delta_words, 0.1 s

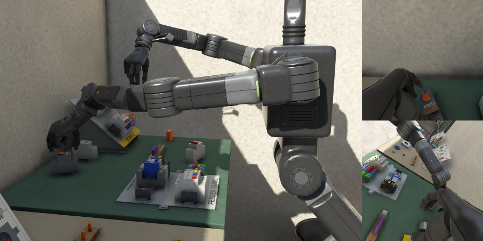R -150 174 1306, 0 100 0, -33 0 -94, 52, tips 15 13 124, 24 80 126, 6 80 125, -10 40 66, -21 39 60. L -391 367 1130, -12 95 29, 93 0 37, 41, tips 15 -8 124, 15 -85 125, 6 -44 74, -10 -40 66, -22 -39 60. Base. Camera 458, 0 23 97, 100 -1 0

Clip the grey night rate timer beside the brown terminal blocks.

R right 0 tipaway 0 open 1t500500500i500500500m500500500r500500499l500500500 L down 14 away 1 tipright 1 close 7t500495500i500505500m500500500r500500500l500500500 B500500500
